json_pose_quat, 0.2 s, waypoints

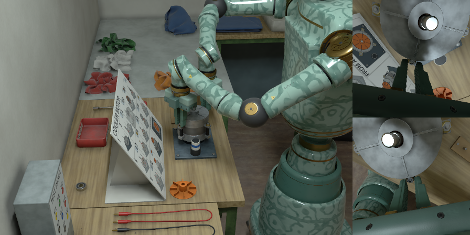R 436 -33 118, -1 1 -100, 70 -71 -1, 14. L 541 72 119, 1 0 -100, -70 71 -1, 14. Base. Camera 635 1354 946, -5 -84 -53, -100 7 -1
{"right": {"position": [0.436, -0.033, 0.118], "rotation": [0.005, -0.926, -0.378, 0.004], "gripper": 0.014}, "left": {"position": [0.541, 0.072, 0.119], "rotation": [0.005, -0.379, 0.925, -0.004], "gripper": 0.014}, "base": [0.000, 0.000, 0.000]}

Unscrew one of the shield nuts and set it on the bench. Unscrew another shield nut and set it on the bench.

{"right": {"position": [0.434, -0.030, 0.117], "rotation": [0.004, -0.992, -0.129, 0.005]}, "left": {"position": [0.544, 0.069, 0.119], "rotation": [0.008, -0.126, 0.992, -0.004]}}
